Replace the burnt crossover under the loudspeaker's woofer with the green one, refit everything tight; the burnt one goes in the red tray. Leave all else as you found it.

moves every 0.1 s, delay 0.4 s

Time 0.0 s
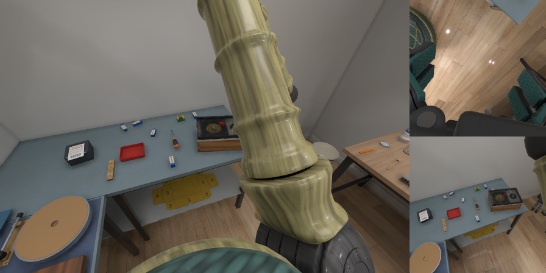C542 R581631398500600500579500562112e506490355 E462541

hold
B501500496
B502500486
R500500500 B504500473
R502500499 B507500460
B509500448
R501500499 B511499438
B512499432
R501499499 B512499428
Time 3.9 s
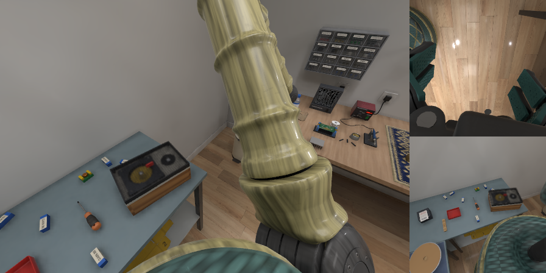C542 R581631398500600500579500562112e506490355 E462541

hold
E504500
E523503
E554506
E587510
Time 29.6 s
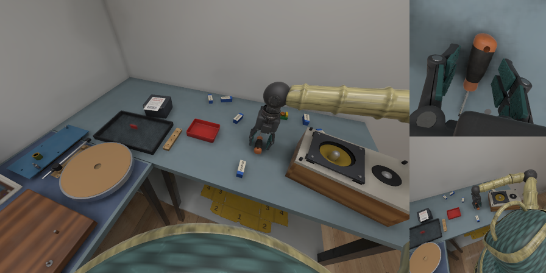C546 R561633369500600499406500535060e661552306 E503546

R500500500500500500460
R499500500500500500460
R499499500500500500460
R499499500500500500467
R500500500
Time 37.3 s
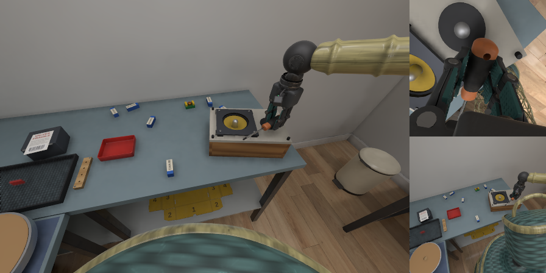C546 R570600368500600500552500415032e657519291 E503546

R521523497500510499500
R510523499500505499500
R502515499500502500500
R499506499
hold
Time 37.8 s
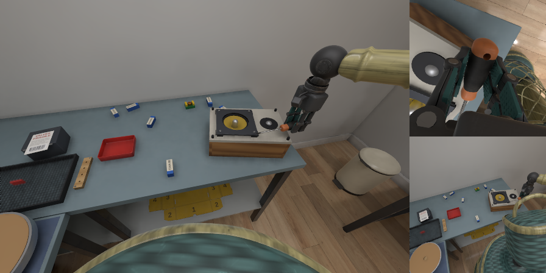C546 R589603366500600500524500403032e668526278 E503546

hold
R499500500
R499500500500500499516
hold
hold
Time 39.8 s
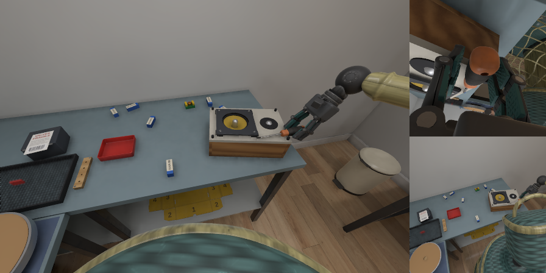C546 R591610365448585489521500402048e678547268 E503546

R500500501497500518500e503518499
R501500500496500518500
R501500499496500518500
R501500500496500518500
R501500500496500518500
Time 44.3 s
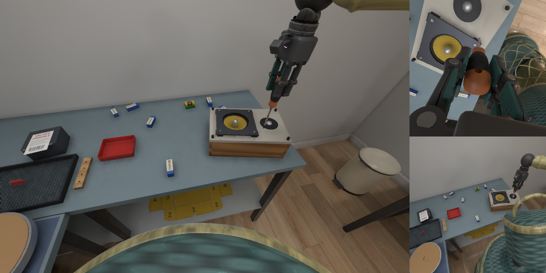C546 R558563365499600500521500402031e650501284 E503546

R472498500500483500500
R479499500500473500500e493504515
R493499500500466500500e504514511
R501500500500462501500e508516508
R500500500500461501500
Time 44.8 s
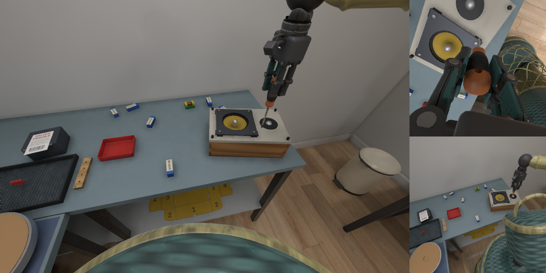C546 R552563365500600500533500405031e645498288 E503546

R498500500500461500500e506514508
R498499499500464500500
R500500500500477500500
hold
hold
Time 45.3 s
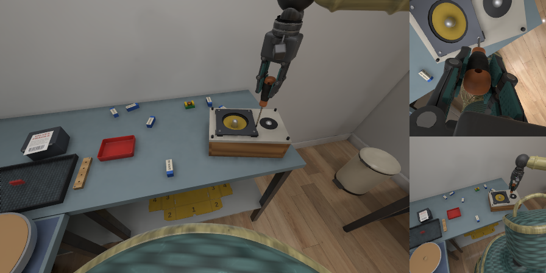C546 R550563365500600500582501442031e647504292 E503546

hold
R499506497
R498512495e503506502
R498513496
R499511499
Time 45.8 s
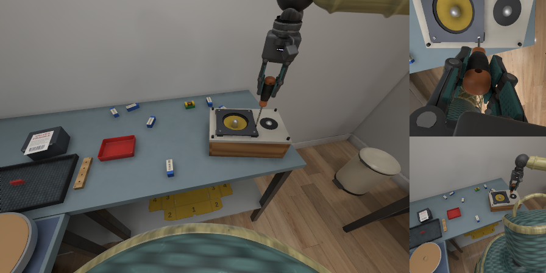C546 R550563365500600500594500467031e648507294 E503546

R500506500
hold
hold
hold
R499502500500478500500e502509505
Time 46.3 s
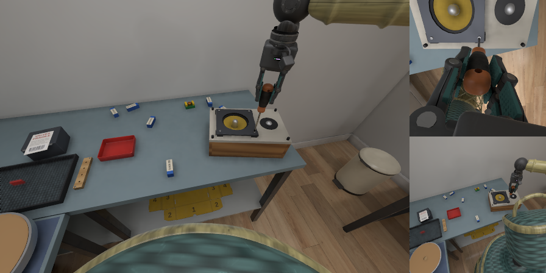C546 R550568363500600500594500467031e649509295 E503546

R499503500500456500500
R500503501499447501500e506518509
R500503500499447501500e506520509
R499503499500447501500
R499503499500447502500e505519508
R499503500499447502500
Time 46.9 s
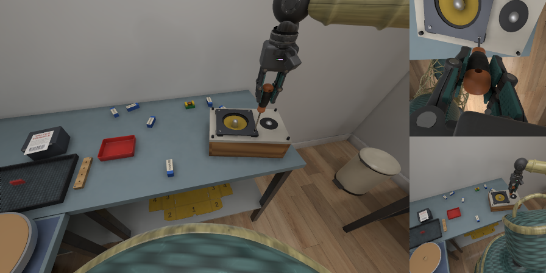C546 R550568363500600500600499507031e650513297 E503546

R499503500498447502500e505519508
R499503499498447502500
R499503499498447501500e504518508
R499503499498458501500
R499503499498479501500
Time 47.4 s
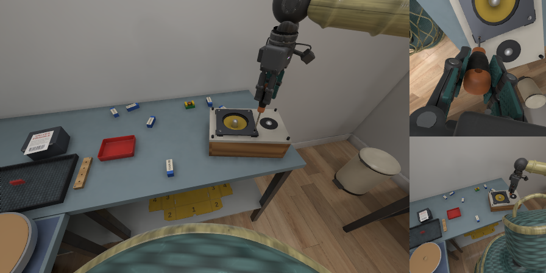C546 R550568363501600501549499587031e652521301 E503546

hold
hold
hold
R499503500497478500500e500509506
R500503501498456500500
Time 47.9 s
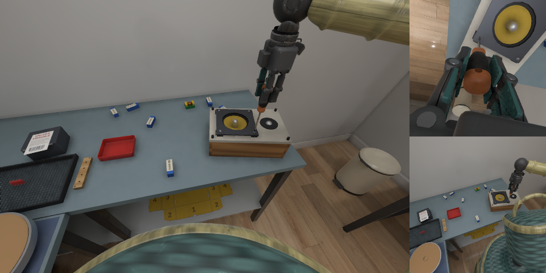C546 R550568363501600502484498599031e653526303 E503546

R500503501498448500500e501515508
R501503501499447500500
R501503501499447500500e501515507
R501503502499447500500
R500502502499447500500e500515508
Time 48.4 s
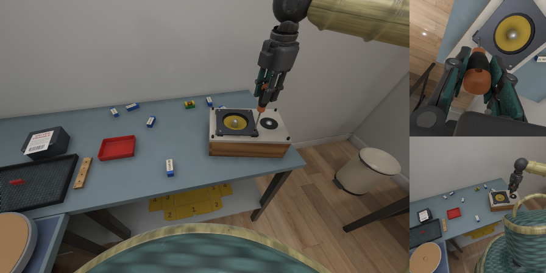C546 R550568364501600501454499589031e653528304 E503546

R500502501500448500500
R500500500500461500500
R500496500500481500500
R500494500e499493498
hold
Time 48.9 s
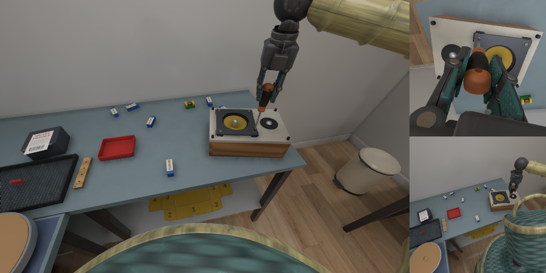C546 R550568364500600500401500511031e654536308 E503546

hold
R499500500
hold
R499499499500514500500
R499499498500535499500
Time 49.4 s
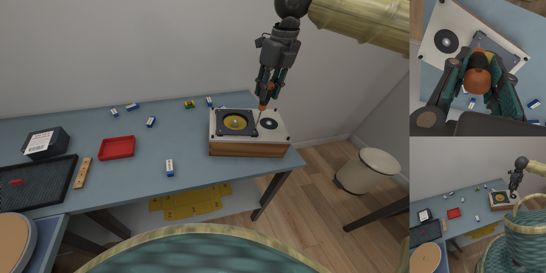C546 R550566365500600500403500476031e654535308 E503546

R499499498500548499500e499488495
R499499499500552500500
R499500500500552500500e499489494
R500499499500553499500
R499499500500553499500e498487494
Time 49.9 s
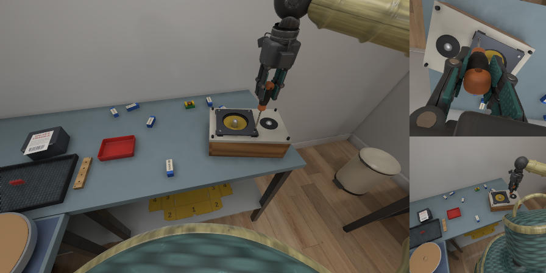C546 R550566364500600500400500500031e653533307 E503546

R499499500500552500500
R499500500500552500500e498487494
R499499499500553499500
R499500499500552499500e497485493
R499499500500552499500e498487493
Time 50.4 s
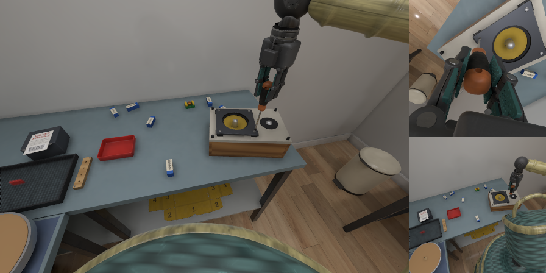C546 R550566364500600500445500583031e653526304 E503546

R500499500500553500500
R500499500500553500500e497486492
R499499500500552499500
R499500500500553499500e495484492
R499499500500552499500
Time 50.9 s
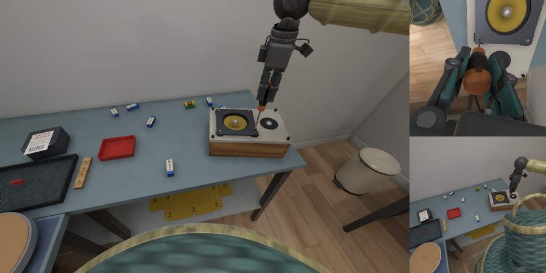C546 R550566364500600500539500592031e651519300 E503546

R500499500500552500500e495484491
R500499500501553500500e495484491
R500500500500553499500
R500499500500553499500e491481491
R499498500500552500500
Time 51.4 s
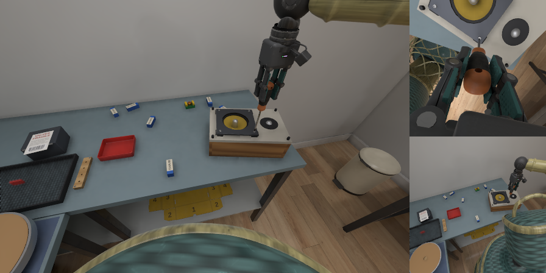C546 R550566364500600500598500518031e649509296 E503546

R500499499500552500500e491481489
R500499500500552500500e489480489
R499502500500539499500
R499506500500518499500
R499506499e501502502
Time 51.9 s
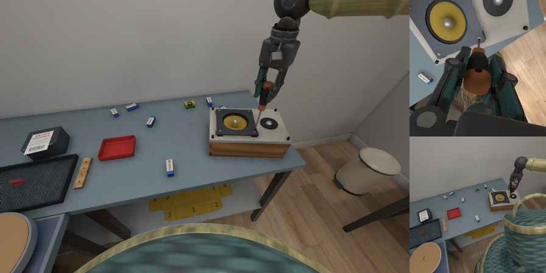C546 R550566364500600500569500428031e645500290 E503546

Re503504502
hold
R500503500
hold
R500503500499486500500
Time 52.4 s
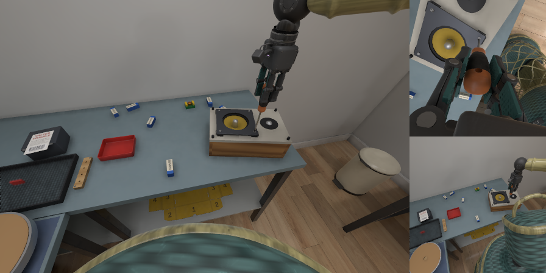C546 R550568364500600501521501402031e641494288 E503546

R500503501499465500500e508515509
R500503501500451500500
R500503500500447501500e512523512
R499503500500446501500e512524512
R499503500500446501500
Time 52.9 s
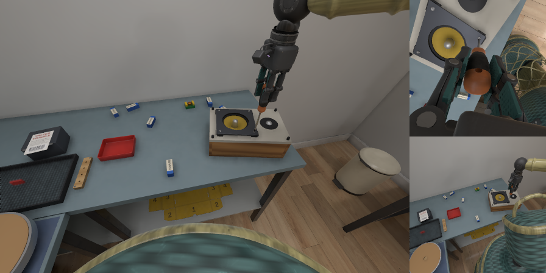C546 R550568364500600501528501404031e642494288 E503546

R500503500500447501500e509522510
R500503500500446501500
R500503500499446501500e509522510
R500503500499446501500
R500503500499446501500e507521509
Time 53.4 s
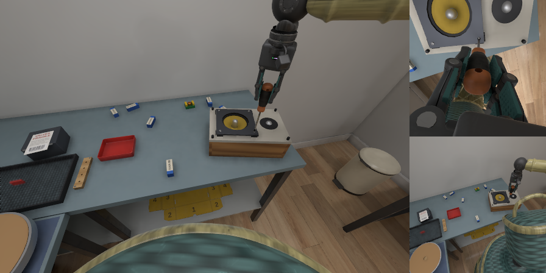C546 R550568364501600500594499467031e646504293 E503546

R500503500500446501500
R500503500499446501500e506519508
R500503500499446501500
R500503500499446501500e505518508
R500503500500447501500
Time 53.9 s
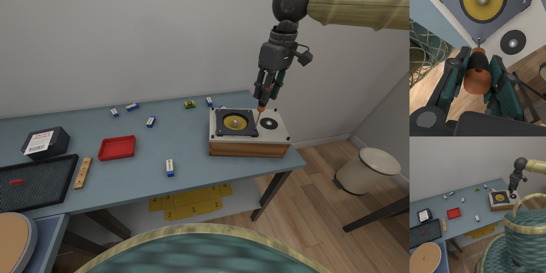C546 R550568364501600500579499561031e650514298 E503546

R500503500499447501500e504518508
R500502500499446501500
R500502501499446501500e503516507
R500503500500446501500
R500502500500447501500e502518508
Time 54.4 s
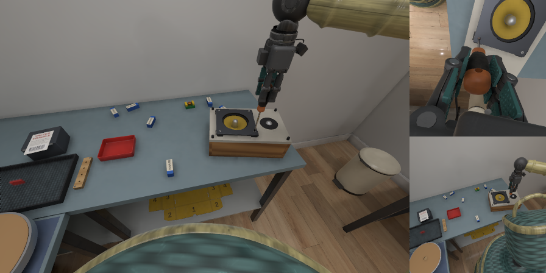C546 R550568364501600500493500600031e652522302 E503546

R500502500500446500500
R500502501499446500500e501514507
R499502500500446501500
R500500500500460500500e501511505
R500496500500481500500
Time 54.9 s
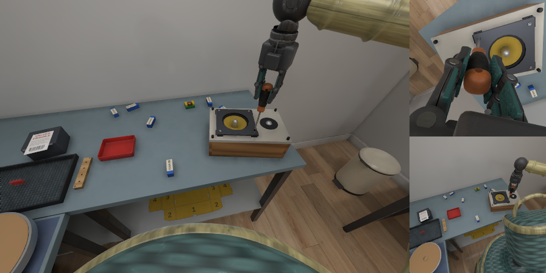C546 R550568364500600500413500549031e653530306 E503546

R500494500500509500500
R500496499500535500500e500490495
R499498499500548500500e500489494
R499499500500552499500
R500500500500553499500e499488494
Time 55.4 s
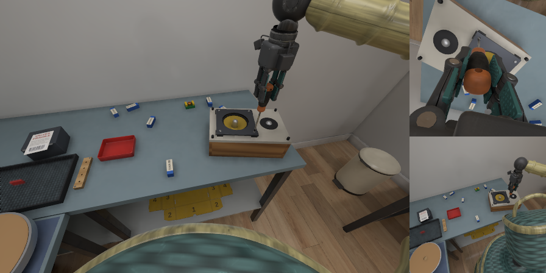C546 R550567364500600500403500476031e653535308 E503546

R499499499500553500500
R499499499500552500500e499487493
R500499500500552499500
R499500500500552499500e499487493
R499499500500552500500
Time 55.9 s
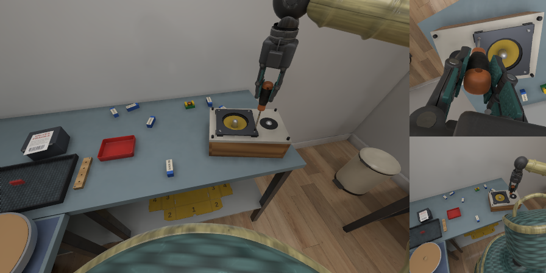C546 R550566364500600500417500556031e653529305 E503546

R500500500500553500500e498486492
R500499500500553499500e497486493
R499499499500553499500
R499499500500552499500e497485492
R500499500500552499500
